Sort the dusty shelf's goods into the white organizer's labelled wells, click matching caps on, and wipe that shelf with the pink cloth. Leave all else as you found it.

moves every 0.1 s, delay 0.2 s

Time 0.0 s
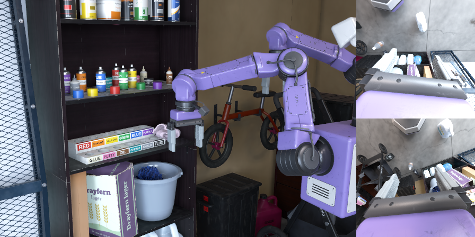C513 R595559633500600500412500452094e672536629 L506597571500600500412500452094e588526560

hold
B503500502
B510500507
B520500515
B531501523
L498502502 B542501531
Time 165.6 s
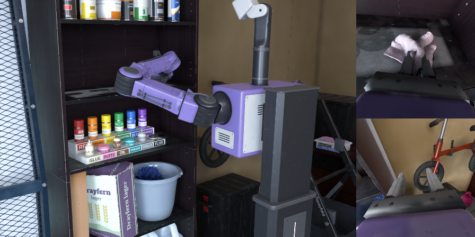C513 R566616743462500593593500538055e645572733 L467562723461553575589500546022e453546607

L442514450497486499500
L441514451497487498500
L441514451497490499500
L441514451
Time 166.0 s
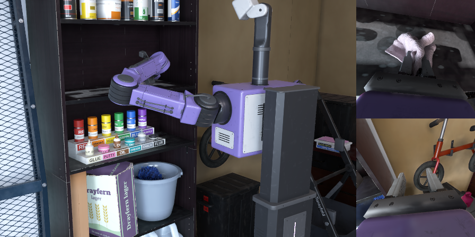C513 R566616743462500593593500538055e645572733 L449562706451553569581499558022e451552590

L441514451
L441514452
L442514452
L442514452
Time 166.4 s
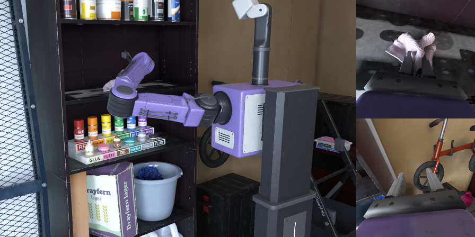C513 R566616743462500593593500538055e645572733 L431562689448553567579500561022e454561573

L442514452
L441514451
L441514451
L442514451
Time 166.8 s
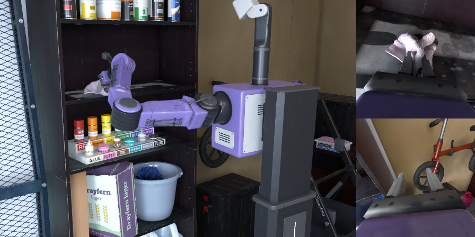C513 R566616743462500593593500538055e645572733 L413562673448553567579500562022e458568562

L443514455
L444514463
L445514492
L449514522
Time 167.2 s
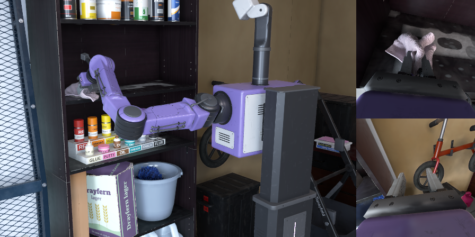C513 R566616743462500593593500538055e645572733 L398562659448554567579500561022e461572557

L464514543
L485514549498498499500
L514514549
L536514549
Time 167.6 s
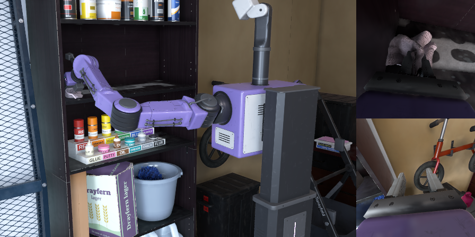C513 R566616743462500593593500538055e645572733 L384562664448554566578500562022e457567564

L550514550
R499501502 L553514550e493493520
L553514551
L552514551
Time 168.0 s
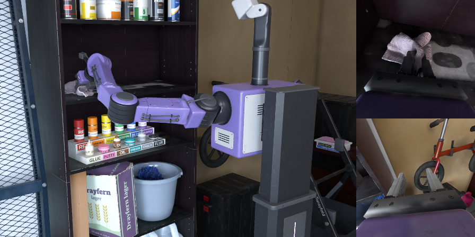C513 R565616743462500593593500538055e645572733 L399562682447554565578501563022e454561572

R497501501 L552514550
L552514549
L553514549
L553514550
